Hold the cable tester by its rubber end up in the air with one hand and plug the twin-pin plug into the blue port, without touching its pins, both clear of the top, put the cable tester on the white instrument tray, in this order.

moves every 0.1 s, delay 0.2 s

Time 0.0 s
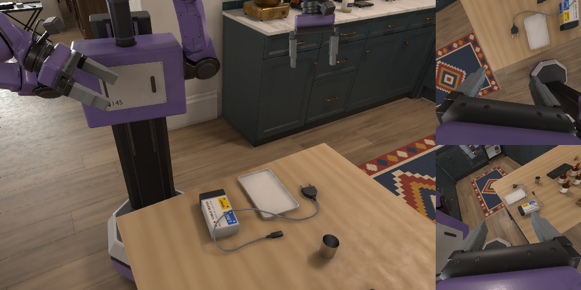C537 R441576403581557513510508401094e320570421 L564581454509597475401511509094e476532478

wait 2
L502503497499501500500
L505508491498502500500
L508515484497504499500e510499500
L512521477495505498500e513498501
L514527471494506498500e517498502
L515533465492507497500e522498501
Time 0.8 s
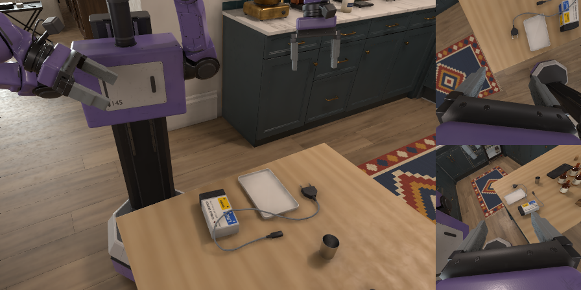C537 R441576403581557513510508401094e320570421 L565583451508596473401511510094e478532477

L515538459491508497500e525499501
L515543454489509496500e529499502
L513546449488509495500e532500503
L510549446487508493500e534502504
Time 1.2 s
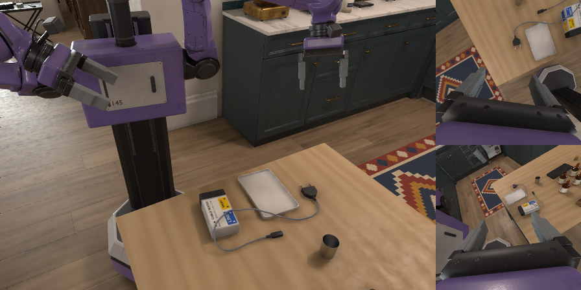C537 R441576403581557513510508401094e320570421 L570594440508593465403515517094e485531478

L506549444487507492500e536503505
L501548443487506491500e538505506
L497544444487505490500e540507508
L493540446487503489500e542509510
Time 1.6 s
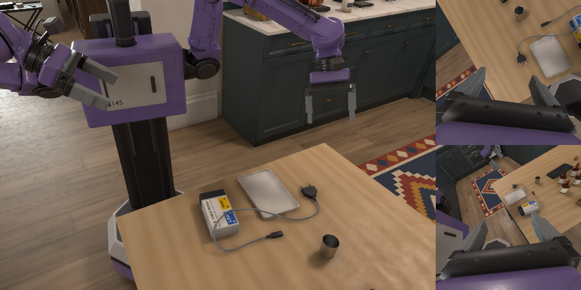C537 R441576402581557513510508401094e320570421 L575610422510587452406524524094e497532478

L491534449487500489500e543511512
L489528453489498490500e544514513
L489521459491495490500e544516515
L490514467493492491500e544519517
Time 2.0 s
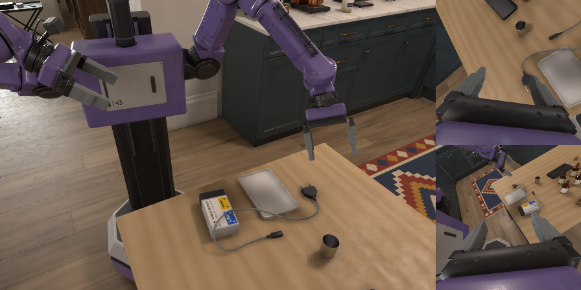C537 R441576402581557513510508401094e320570421 L574624405516579440410537525094e511535481

L492507475494488493500e543521519
L495503485497486496500e542524521
L498499494499484499500e541526523
L501498503502482503500e538528523
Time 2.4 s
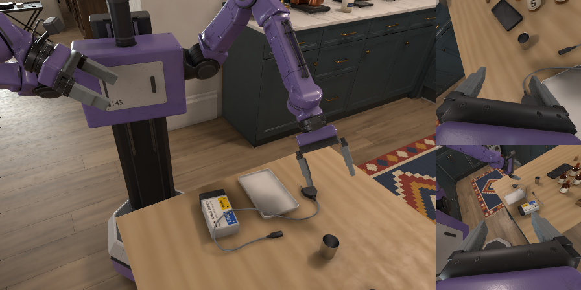C537 R441576402581557513510508401094e320570421 L570631391528570434414549515094e525540486

L503498511504481506500e535529523
L503500518506481509500e531530522
L502501523508483512500e528530522
L500503526509484514500e524530521
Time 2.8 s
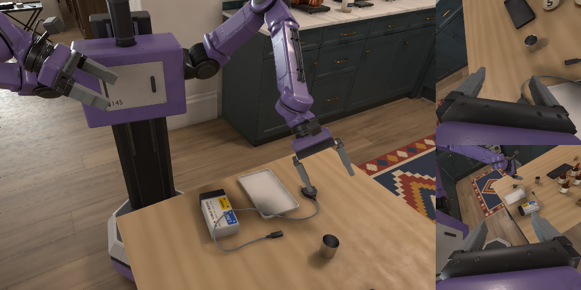C537 R441576402581557513510508401094e320570421 L570631390542570442413549495094e538550493

L497503527509486516500e521529519
L494504526509488516500e517527517
L492503524508491515500e514523515
L492503522507493514500e511520512
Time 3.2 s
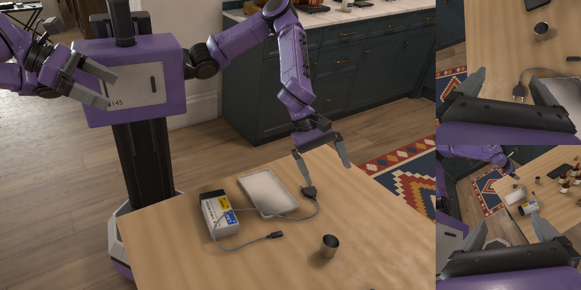C537 R441576402581557513510508401094e320570421 L570632398540581458408536482094e547560501

L493501518505495512500e508516510
L494501513504496510500e506513507
L495500509503497506500e503508504
L497500505502498503500
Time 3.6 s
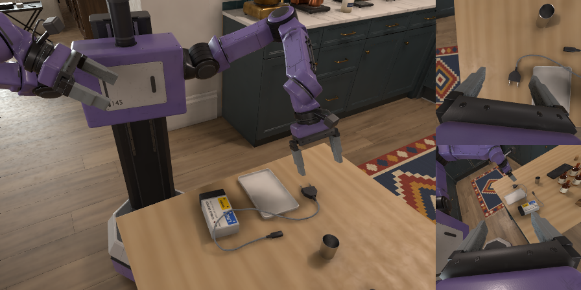C537 R441576402581557513510508401094e320570421 L567632406528590468405521476094e552568506

hold
hold
hold
R506503500501503501500 L500501499501500501492
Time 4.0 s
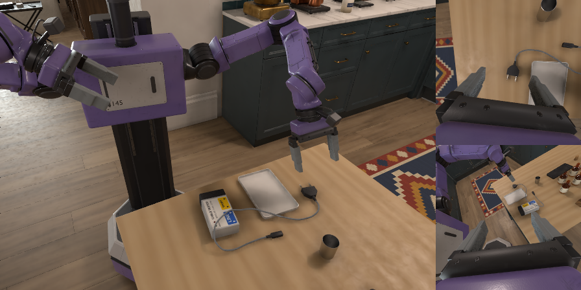C537 R441576402581557513510508401094e320570421 L566632408524593471405516473094e552570508

R513508499501507503500 L500502499501500501485
R523514498502511505500 L500503499502500502500
R530519497503515507500 L500504499502500502493
R535523497504518508500 L500504499503500502500
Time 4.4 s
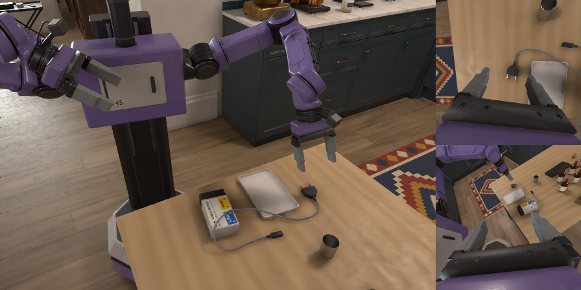C537 R443577402580559510506509401094e321569421 L566633408523593472405516474079e552570507

R534524497504519508500 L500504498503501502500
R524517498503514506500e524484493
R512509499e513504487 L500502499501500501500
Re504520482
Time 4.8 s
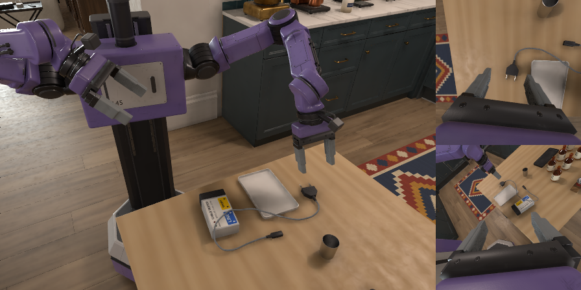C537 R455585401575566497485513402094e330560419 L566634408521595475404514475072e552569505

Re502526481
Re502527482
Re504528482 L500500500500500500492
R508506499501504501500e512518484 L500502500501500501500
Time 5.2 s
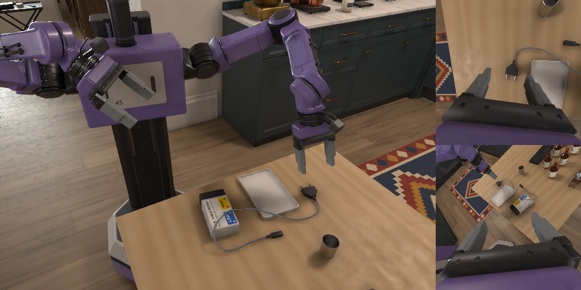C537 R456586401574567495481514403094e334563414 L566634407520595475404514474072e552568504

R520515498502511504500e524500487 L500504499503500502500
R530524498503517507500e537485490 L500506499505500504500
R535528498504520509500e544477493 L501507498505500504500
R535530498504520509500 L500509499506500505500
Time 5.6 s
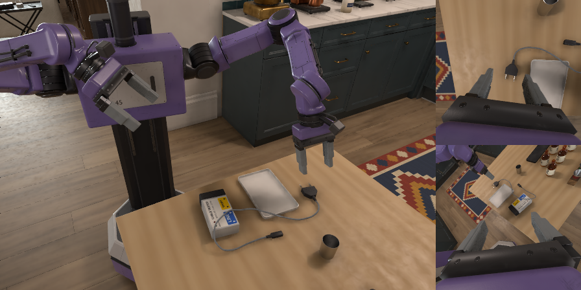C537 R460589401572569491473515405094e337570408 L565635407519595477404513475064e552568503

R534531497504521509500 L499509498506500505500
R532533497504521509500 L498509498506500505500
R530534498504521509500 L499509498506500505500
R529535498504520509500 L499509499506500505500
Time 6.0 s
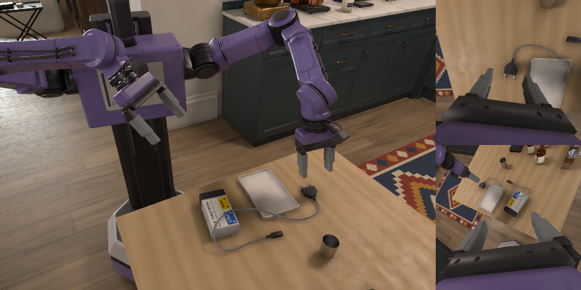C537 R472599400560577479450515415094e353563406 L566638407513598484403509475064e551568498

R528536499504520509500 L499509499505500505500
R526537498504520509500 L499508500505500505500
R524538499504521509500 L499508500505500504500
R522540499504521509500 L499507500505500504500
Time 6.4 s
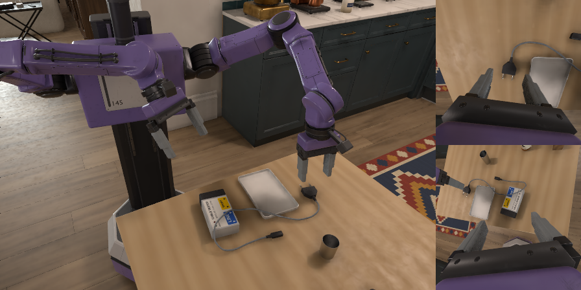C537 R481610399547584471432513428094e372558407 L565641406508599490403506476064e550568493

R520541500504521509500 L499506499504500503500
R518541499504520509500 L499506500503500503500
R515540499504519508500 L499505500503500502500
R511536500503516507500e536521507 L499504501503500502500
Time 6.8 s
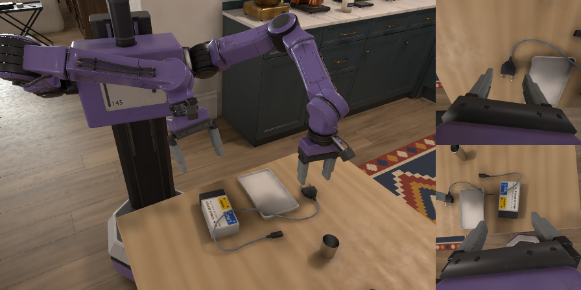C537 R490625399527590466413507451094e391560410 L565644406503600497403502476064e550568489

R507529501502513505500 L499502500502500502500
R504519500501508504500 L499502500
hold
L500500501
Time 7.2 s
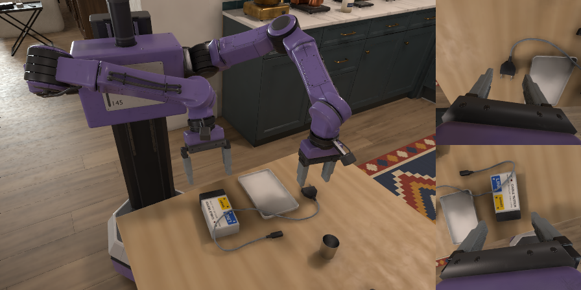C537 R494636399513593466406501466094e404567413 L565645406500600499403500476064e549569486

hold
hold
hold
hold
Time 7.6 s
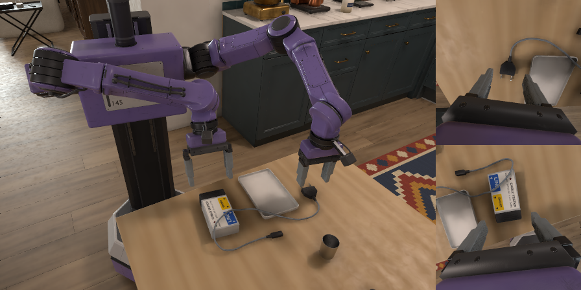C537 R494639399510593466405500470094e407568414 L565646406500600500403500476064e549569486

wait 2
R501508498 L500506499501500500500
R502516496500501499500 L501513499
R503527496 L501522498
R502532496 L501526499
R501530499 L500524500
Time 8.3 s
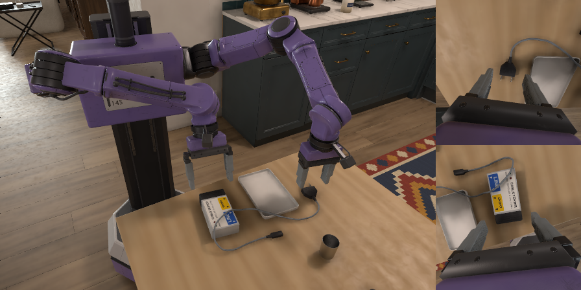C537 R495642398511593466405500470094e407570413 L565648406500600501403500476064e549570485

R500523500 L500519500
R500515500 L499512500
R499510500 L499507500
L499504500
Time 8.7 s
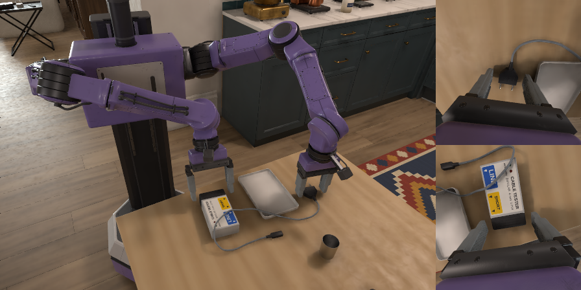C537 R495651398511593466404500471094e409575412 L565656406500600501403500476064e550573483

hold
R500500500
R500500500500500500460 L500499500500500500460
R500500500500500500460 L500499500500500500460
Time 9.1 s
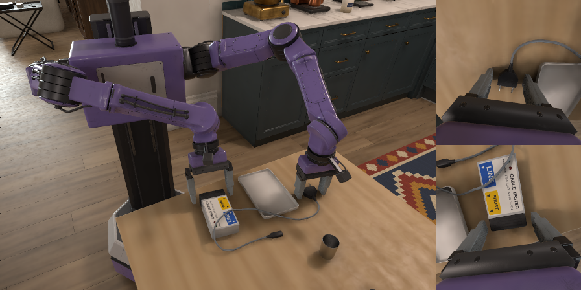C537 R495653397511593466404500471094e409576412 L565658406500600501403500476064e550574483

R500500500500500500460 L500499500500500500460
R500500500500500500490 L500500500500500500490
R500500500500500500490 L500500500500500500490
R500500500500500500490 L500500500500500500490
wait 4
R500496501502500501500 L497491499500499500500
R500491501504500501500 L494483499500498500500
